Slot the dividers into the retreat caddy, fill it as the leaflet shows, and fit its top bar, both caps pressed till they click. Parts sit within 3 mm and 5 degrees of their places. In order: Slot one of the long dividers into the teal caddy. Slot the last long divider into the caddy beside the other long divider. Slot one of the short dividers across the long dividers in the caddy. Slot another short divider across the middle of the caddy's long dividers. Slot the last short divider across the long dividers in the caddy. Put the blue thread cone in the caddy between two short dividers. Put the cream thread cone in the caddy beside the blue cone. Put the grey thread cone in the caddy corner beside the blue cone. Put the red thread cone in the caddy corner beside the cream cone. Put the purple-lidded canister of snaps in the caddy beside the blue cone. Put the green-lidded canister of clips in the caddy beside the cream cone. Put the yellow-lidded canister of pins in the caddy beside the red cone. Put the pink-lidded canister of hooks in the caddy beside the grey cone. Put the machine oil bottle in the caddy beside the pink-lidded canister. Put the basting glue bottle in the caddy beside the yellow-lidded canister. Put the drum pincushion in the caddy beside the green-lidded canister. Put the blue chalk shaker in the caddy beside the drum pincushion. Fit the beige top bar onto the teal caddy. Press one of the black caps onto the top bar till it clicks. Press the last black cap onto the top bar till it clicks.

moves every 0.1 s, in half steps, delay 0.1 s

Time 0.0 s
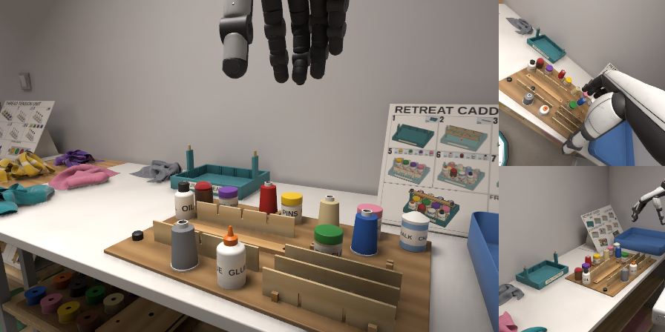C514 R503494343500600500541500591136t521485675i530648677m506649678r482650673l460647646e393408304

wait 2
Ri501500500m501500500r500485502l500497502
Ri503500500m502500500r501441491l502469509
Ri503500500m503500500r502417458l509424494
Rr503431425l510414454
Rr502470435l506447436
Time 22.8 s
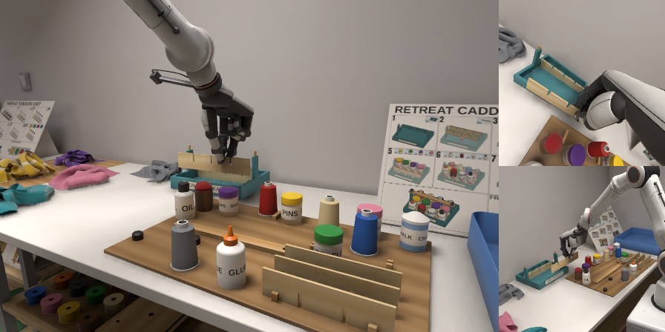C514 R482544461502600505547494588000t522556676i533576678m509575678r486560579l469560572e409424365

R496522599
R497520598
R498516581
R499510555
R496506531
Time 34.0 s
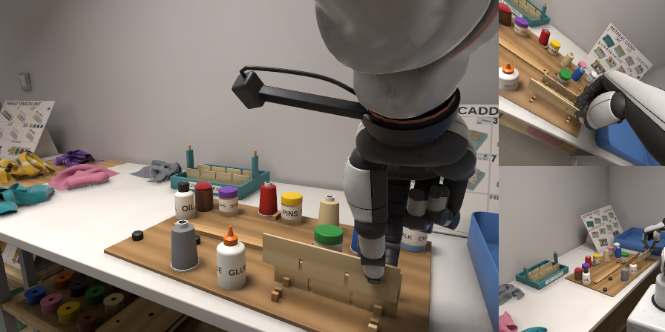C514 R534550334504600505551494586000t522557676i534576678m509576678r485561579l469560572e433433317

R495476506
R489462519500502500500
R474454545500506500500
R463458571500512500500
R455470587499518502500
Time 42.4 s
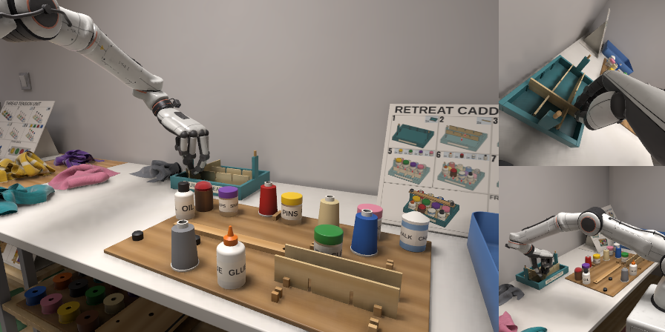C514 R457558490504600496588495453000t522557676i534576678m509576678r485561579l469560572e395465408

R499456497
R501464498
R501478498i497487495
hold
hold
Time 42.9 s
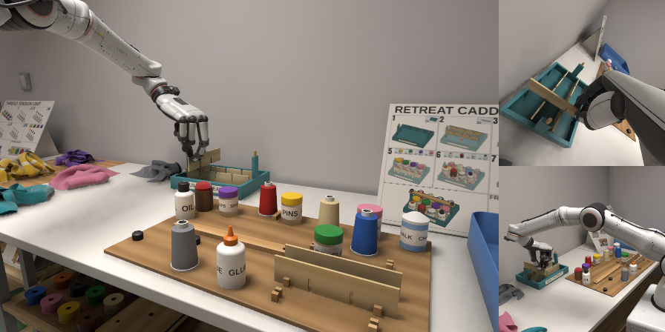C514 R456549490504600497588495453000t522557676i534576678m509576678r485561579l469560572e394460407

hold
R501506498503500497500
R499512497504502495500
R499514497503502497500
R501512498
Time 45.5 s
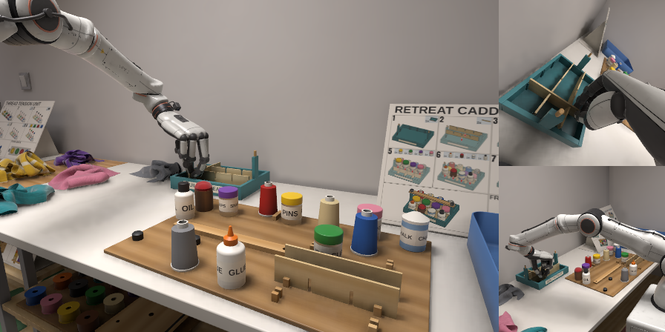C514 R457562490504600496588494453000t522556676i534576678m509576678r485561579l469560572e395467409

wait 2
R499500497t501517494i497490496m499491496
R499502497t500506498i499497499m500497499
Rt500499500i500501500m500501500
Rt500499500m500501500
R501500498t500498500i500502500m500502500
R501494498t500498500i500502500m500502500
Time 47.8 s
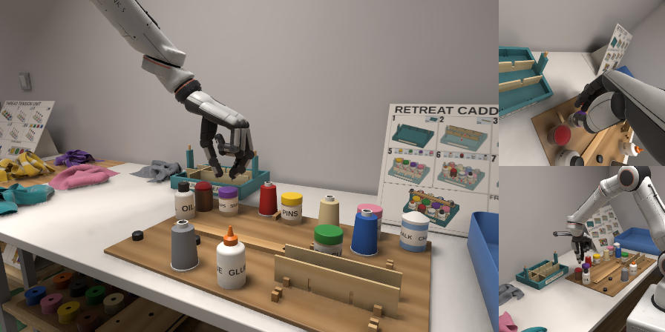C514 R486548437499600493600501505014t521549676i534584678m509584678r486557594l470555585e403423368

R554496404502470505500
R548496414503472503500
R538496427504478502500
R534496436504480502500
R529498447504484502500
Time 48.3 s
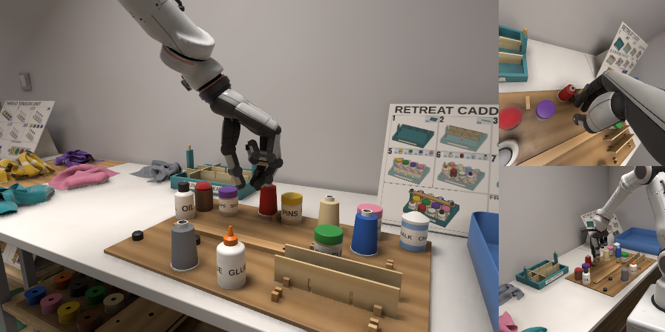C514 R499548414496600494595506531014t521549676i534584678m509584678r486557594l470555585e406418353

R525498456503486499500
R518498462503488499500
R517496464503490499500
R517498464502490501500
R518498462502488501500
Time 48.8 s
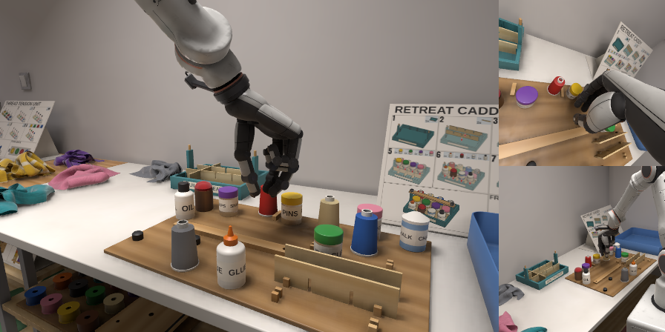C514 R506548401496600497589505545014t521549676i534584678m509584678r486557594l470555585e409418346

R519498463503488499500
R519498463503488497500
R518498462503488499500
R519498460503486499500
R520498461503486497500
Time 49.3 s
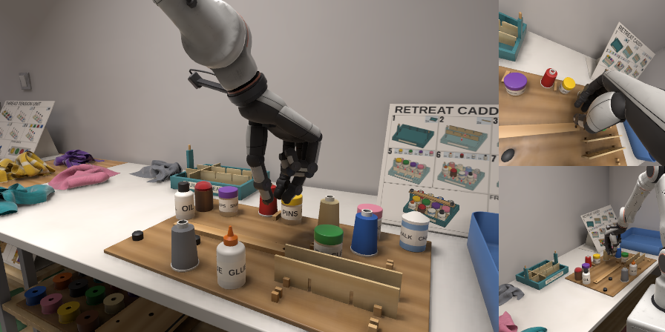C514 R512548391497600498584503555014t521549676i534584678m509584678r486557594l470555585e413418342

R526498448505484498500
R534498436505480498500
R540498424504474495500
R544498415504470495500
R549498404504470495500
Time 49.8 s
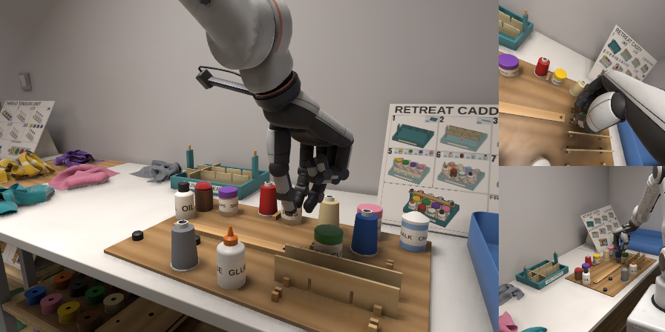C514 R520548377500600502573499568014t521549676i534584678m509584678r486557594l470555585e418421336

R553500401504472495500
R553504401503474495500
R547508407501480498500
R541510420500488500500
R531514442
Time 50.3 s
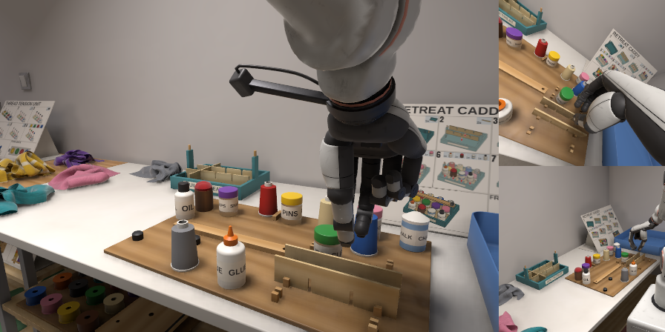C514 R534548351503600505553494584014t521549676i534584678m509584678r486557594l470555585e432430324

R515516467
R504508486
hold
hold
hold
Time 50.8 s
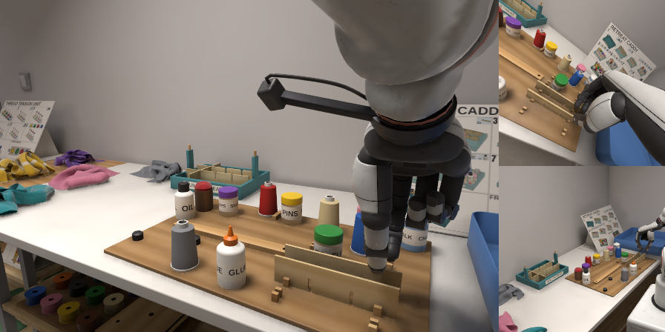C514 R539551342503600505552494585014t521549676i534584678m509584678r486557594l470555585e437435320

hold
hold
R498498504
R496498505
R497498503
hold
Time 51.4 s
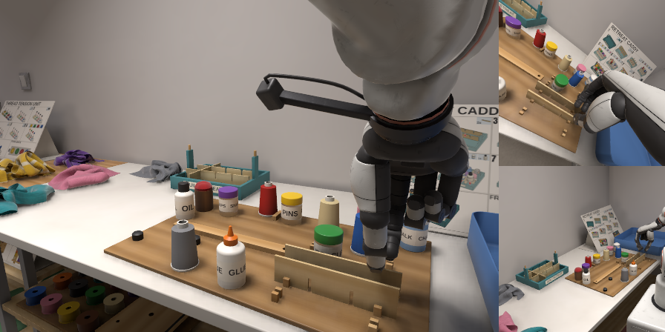C514 R538551343503600505552494585014t521549676i534584678m509584678r486557594l470555585e436435320

hold
R498500499
R500510500
R503522499
R501534498
R498542499
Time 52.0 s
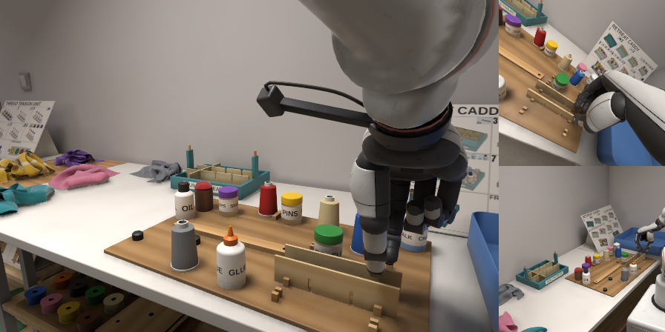C514 R539553343503600505552494585014t521549676i534584678m509584678r486557594l470555585e438436320

R498536499501500498500
R498526499t500501500i500498500m500497500
R498512499t500504500i500496500m500495500
R497504501i500496500m500495499
R497502501t500503500i500495500m500495500
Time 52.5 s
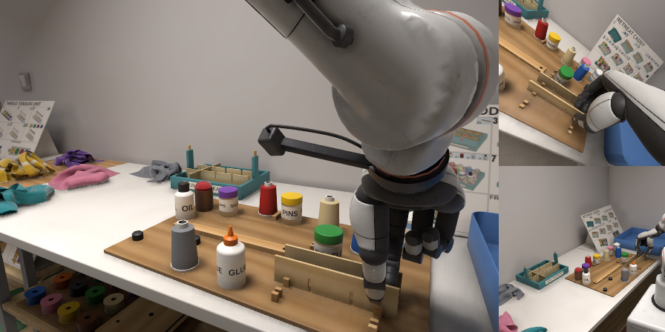C514 R539562342503600506552493585008t521551676i534581678m509580678r486557594l470555585e441440319

Rt500503500i500495500m500495500
R497502501t500503500i500495500
Rt500499500i500499500m500499500
Rt501508497i499497498m500497497r500500498l500500499
Rt502518494i498493497m499492496r500500496l501500496
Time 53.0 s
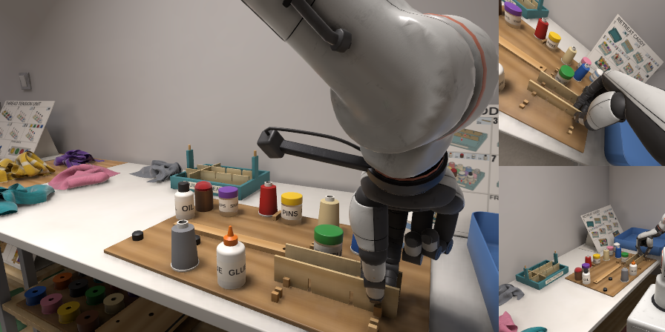C514 R539562343503600506552493585002t521553677i534576678m509576678r486557594l470555585e441440319

Rt503524491i497490496m499490495r500500496
Rm499490495r500500496l501501496
R498496499i497489496m499489495r500500496l501501496
R498484499r500501496
R498472499r500501496l500501497
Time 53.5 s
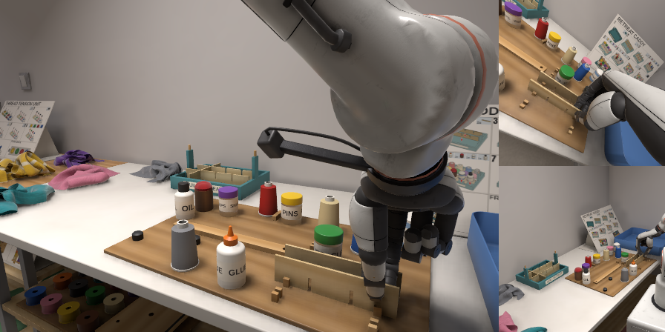C514 R539562342503600505551494585000t521556676i533576678m509575677r486557587l470556578e441440319

R497456501t502522492r500501496l500501497
R499448502
R500452500r500501496l500501497
R498468499
R498484499
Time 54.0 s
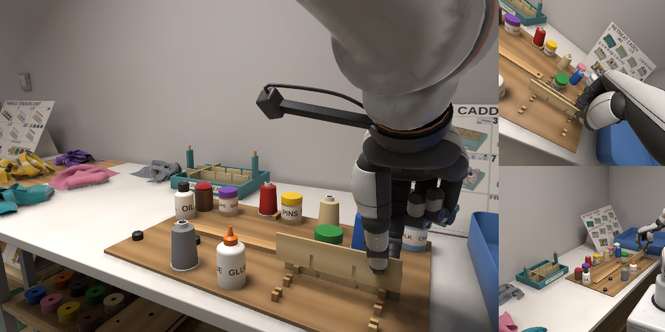C514 R539552343504600505552493585000t521556676i533576678m509575677r486558582l470558574e437436320

Rr499502499l500501499
hold
hold
R495480506r500502499
R490462517500502500500
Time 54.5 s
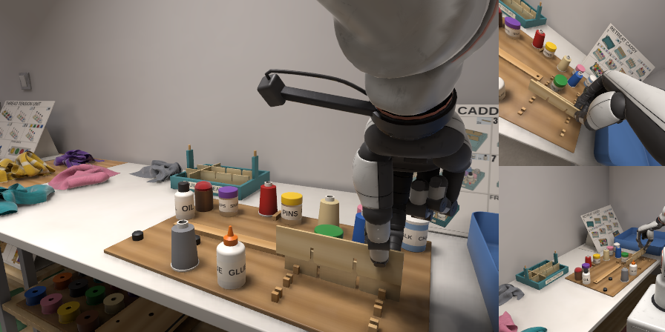C514 R539550343503600505552494585000t521556676i533576678m509575677r486560580l469559573e436435320

R478452543500506500500
R464458567500512500500
R455468587499520502500
R452480594499526502500
R449492600498530504500
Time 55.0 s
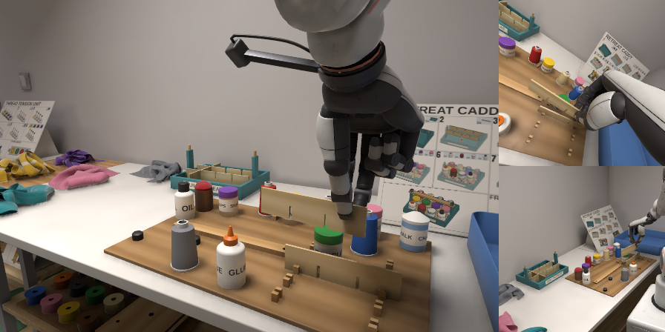C514 R530539362503600505564494577000t521556676i533576678m509575677r486561579l469559572e423423329

R450496598498532504500
R454498589498530504500
R459498578497526503500
R464500567496522505500
R471498557497520503500
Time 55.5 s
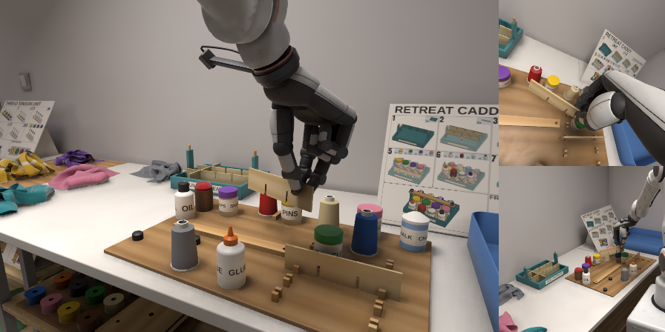C514 R518540384500600502582499557000t521556676i533576678m509575677r486561579l469559572e412417338

R475498548497516501500
R477498545497514501500
R478498543498514504500
R478498543498514504500
R478498543497516501500
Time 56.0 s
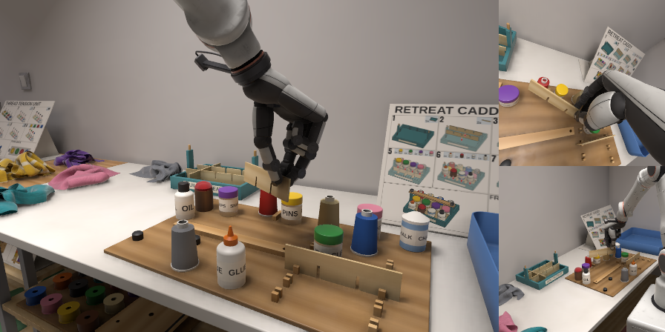C514 R512540397498600499589502545000t521556676i533576678m509575677r486561579l469559572e408417344

R478498543497516501500
R477498545497514501500
R478500543496514500500
R471500553496518500500
R467500562496522498500
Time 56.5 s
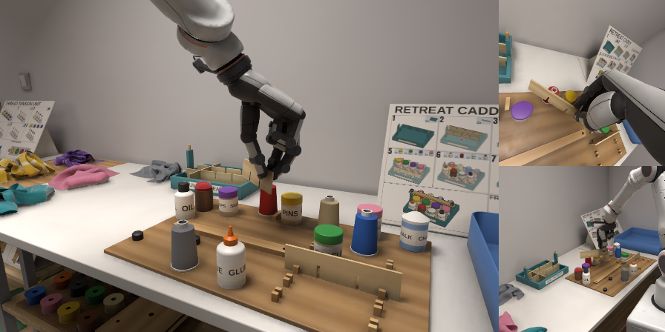C514 R506540409496600497595504531000t521556676i533576678m508575677r486561579l469559572e406417350

R465498570497524497500
R460498581495528496500
R452500594495532496500
R447500599499532493500
R446502596500532491500
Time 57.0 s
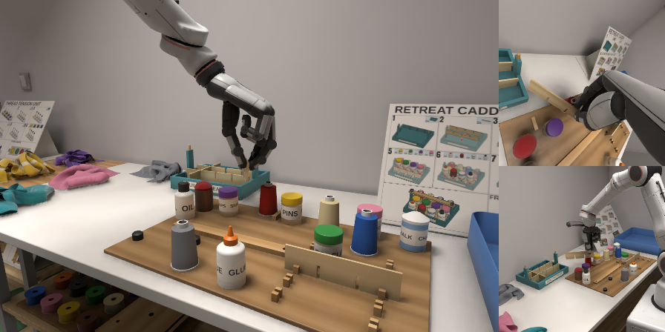C514 R496540430499600495600501506000t521556676i533576678m508575677r486561579l469559572e404420360

R448502597502534492500
R448502597503534493500
R448502597503532493500
R447502599505532494500t501521492
R447506599504532495500
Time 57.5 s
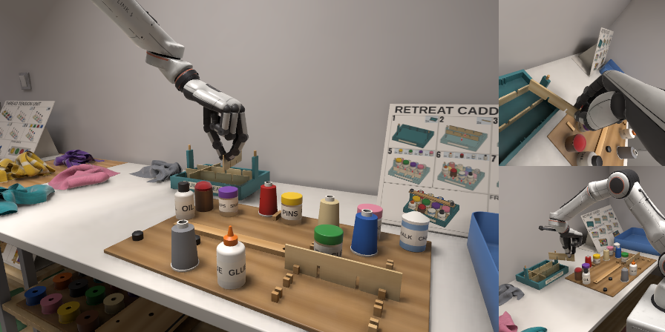C514 R482540459506600497596493471000t521556676i533576678m508575677r486561579l469559572e401433383

R449510595503528497500
R454518589503520499500
R459526580503514499500
R471532557
R487530527
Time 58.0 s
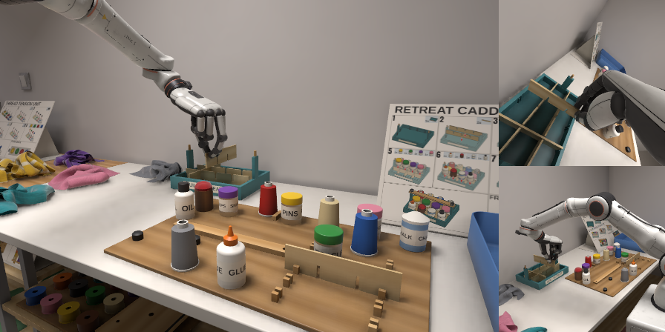C514 R470546482509600497588491454000t521556676i533576678m508575677r486561579l469559572e399454402

R498518508
R500506500504500502500
hold
hold
hold
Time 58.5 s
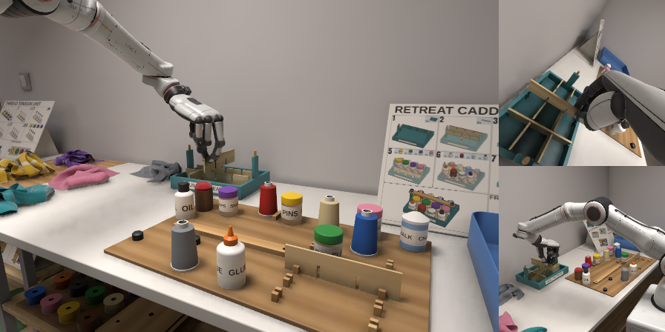C514 R469548483508600498588492454000t521556676i533576678m508575677r486561579l469559572e399455403

hold
R502498496
R503498495
hold
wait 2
R499508497503500497500
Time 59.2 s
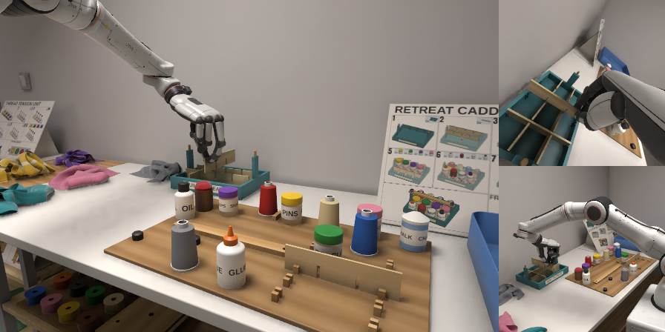C514 R470548483508600498589492454000t521556676i533576678m508575677r486561579l469559572e399455402

R499516497504500495500
R499518497504500495500
R499514497
R499510497503500499500
R499508497
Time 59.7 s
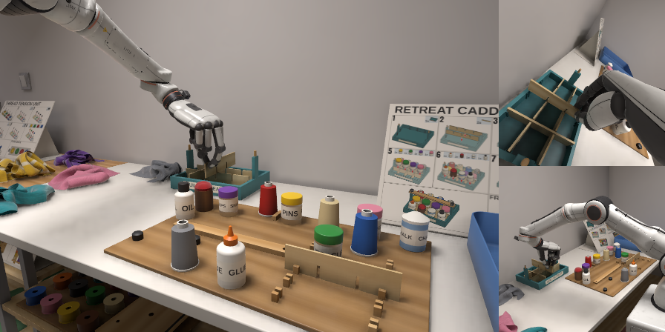C514 R470553483511599501588491454000t521556676i533576678m508575677r486561579l469559572e399454402

R499504497
hold
hold
hold
R499502497
R499506497
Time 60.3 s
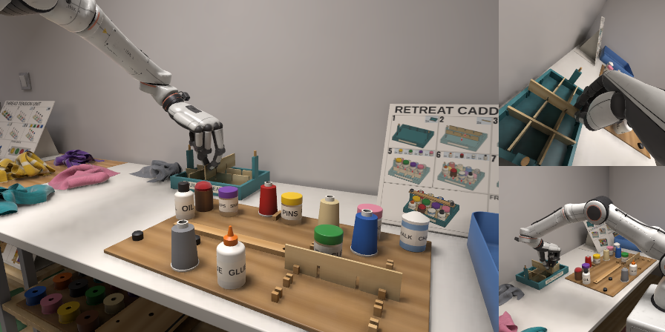C514 R470554483511599501588491454000t521556676i533576678m508575677r486561579l469559572e399455402

R498506495
R497502492
R498500495
R499502497
R501506498497500501500
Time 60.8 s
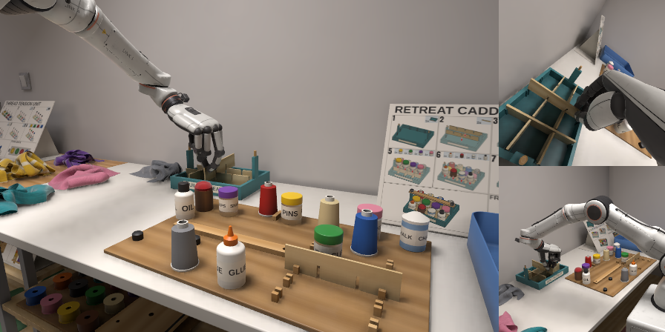C514 R469555482511599501588491454000t521556676i533576678m509575678r486561579l469559572e398454402

R501510498495500502500
R500514500497500503500
R501518498
R501518498499500502500
R501518498
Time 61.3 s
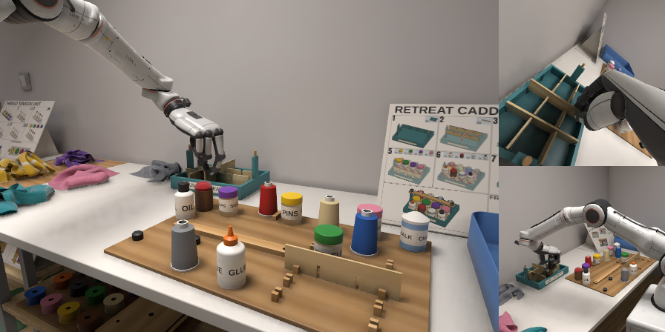C514 R470559483509600499588491454000t521556676i533576678m509575678r486561579l469559572e399458404

R501516498497500501500
R501512498
R499506497
hold
hold
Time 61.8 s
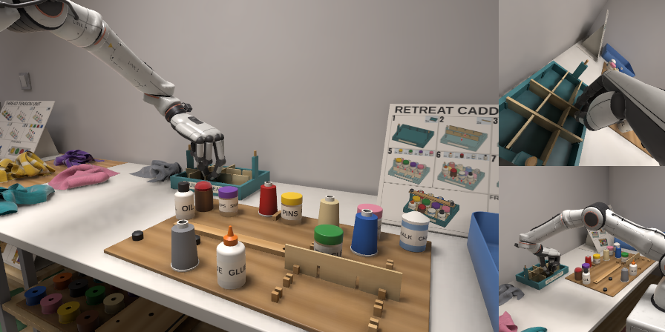C514 R470562483509600498588491454000t521556676i533576678m509575678r486561579l469559572e400461405

R499500497t500516494i499492497m500492496
R499502497t500505498i500497499m500497499
Rt500499500i500501500m500501500
Rt500499500i499502500
R501500498t500499500i499502500m500502500
R501494498t500501500i499500500m499500500
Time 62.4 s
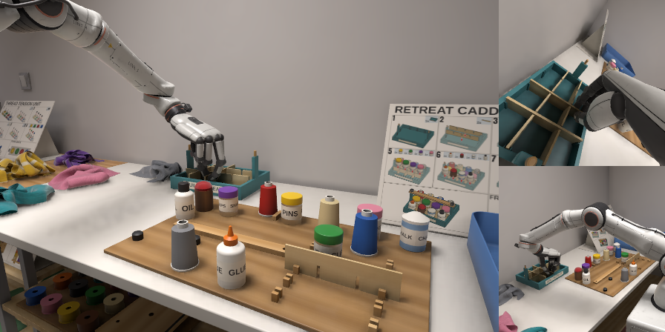C514 R470563483509600497588491454002t521554676i533578678m509577678r486561579l469559572e400461405

R501476498t500497500i500503500m500503500
R502456496t500493500i501507500m500508500r500500504l500499502
R508432484500496500500t500492500r500499506l501497508
R518418466500492500500t500496500r500495507l501498505
R534428441499486502500r500497508l502497505
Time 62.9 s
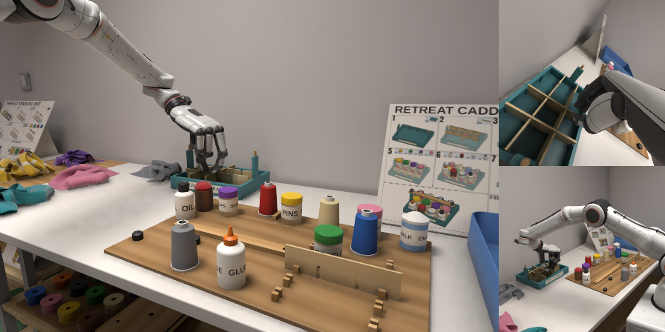C514 R471552481509600498589491456017t521547676i533584678m509585678r486560584l469557577e399451400

R547448418499478502500t500501501r499500505l501498504
R554472404497472503500r500501505
R553484401496468505500r500500503l500500503
R554496402495466506500
R554500402497466507500r500499502l500501502
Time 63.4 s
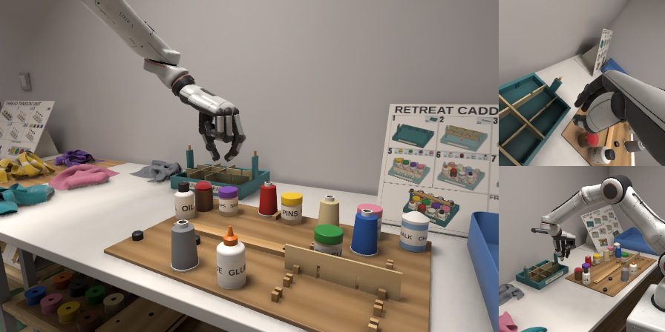C514 R484542458506600498598493480017t521547677i533585678m509585678r486558593l470555583e402430380

R558502399497464507500
R557502401497466507500
R554502402498466508500
R554502404500466509500
R551500409501470507500
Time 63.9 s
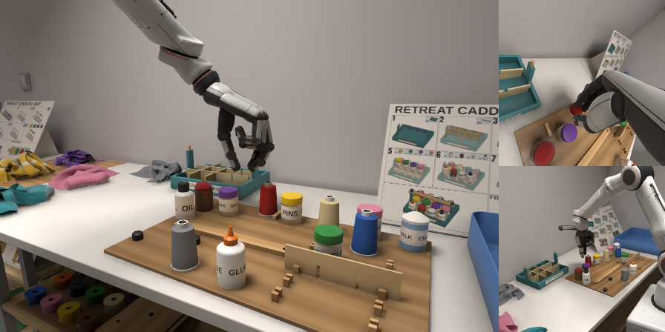C514 R498544432499600495599501514017t521547677i533585678m509585678r486557594l469555585e407422361

R546500420503474503500
R538500432504476502500
R531500442504480502500
R528500449502484501500
R524500454502486501500
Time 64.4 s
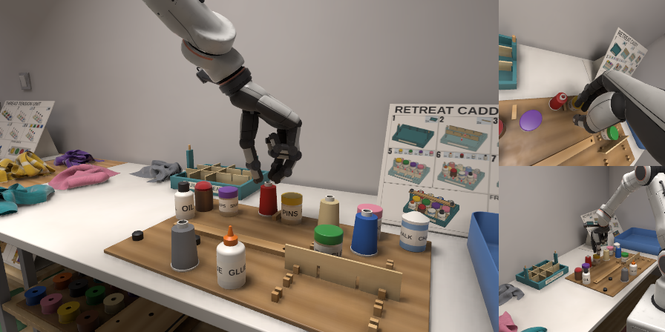C514 R509544413497600497593504537017t521547677i533585678m509585678r486557594l469555585e411420352

R524500454502486501500
R523500455503484499500
R523500455504484500500
R521502455504486500500
R523500455503486499500
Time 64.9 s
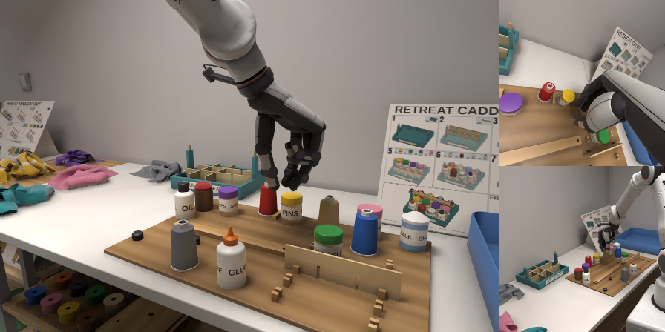C514 R516545401497600499587503550017t521547677i533585678m509585678r486557594l469555585e415420346

R524500454503484497500
R526500448503482497500
R529500443503480497500
R532500440504478495500
R540504424504472495500
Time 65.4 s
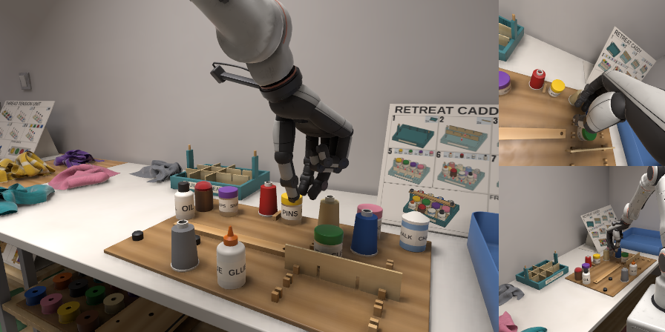C514 R524546387499600501577500564017t521547677i533585678m509585678r486557594l469555585e421423340

R548504410504468495500
R553506401504466495500
R553506399504468495500
R551510405502478496500
R543514416501486498500
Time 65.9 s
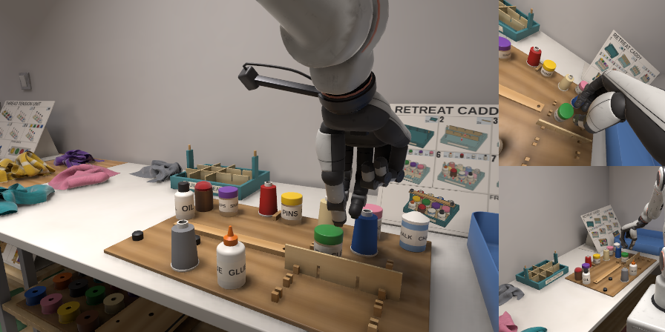C514 R538547362503600505555494583017t521547677i533585678m509585678r486557594l469555585e435433328

R530518441501492498500
R520518461
R508510484498500499500
R500502496
hold
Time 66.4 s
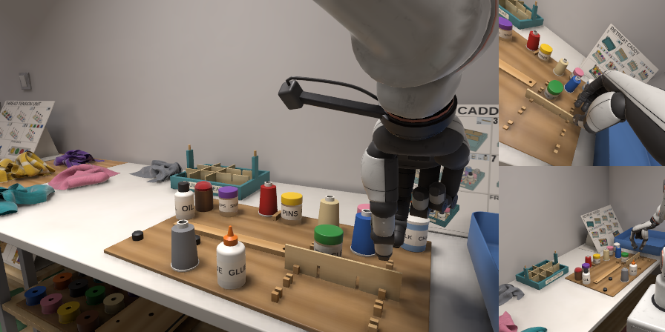C514 R544551351503600506551493586017t521547677i533585678m509585678r486557594l469555585e440439323

hold
hold
hold
R497498503
R496498505
hold
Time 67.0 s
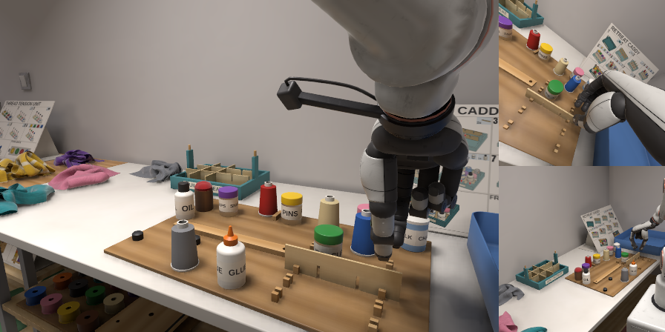C514 R544551351503600505551494586017t521547677i533585678m509585678r486557594l469555585e440438323

hold
hold
R498508499
R497522501
R497536501
R498540499
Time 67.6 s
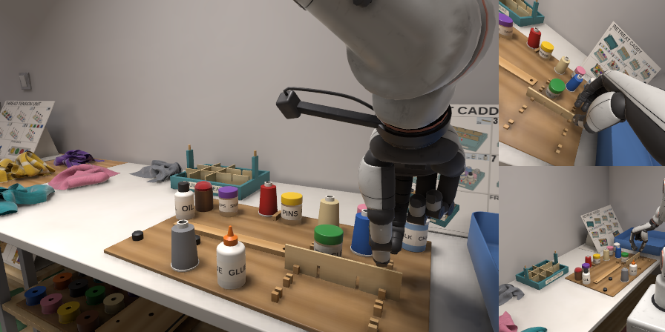C514 R544556351503600505551494586017t521547677i533585678m509585678r486557594l469555585e441440324

R498536499
R498524499t500504500i500497500m500497500
R497512501t500506500i500495500m500495500
Rt500506500i500495500m500495500
R498500499t500506500i500495500m500495500
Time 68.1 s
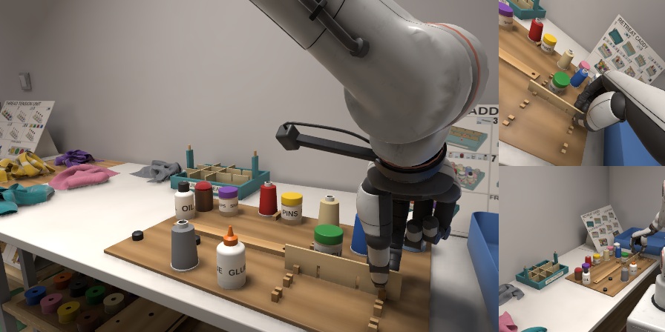C514 R544562351503600505551494586009t521551677i534582678m509582678r486557594l469555585e444443323

Rt500506500i500495500m500495500
Rt500506500i500495500m500495500
Rt500502499i500499499m500499499
Rt501511496i499495498m500496497r500500498l501500498
Rt502520492i498491496m500492495r500500496l501501496
